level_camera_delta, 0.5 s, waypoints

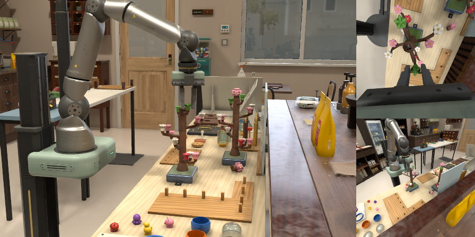R 36 237 1431, 1 100 0, 99 -1 10, 26. Camera 526, 0 19 98, 100 0 0

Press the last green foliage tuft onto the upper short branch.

R500489505501500501474
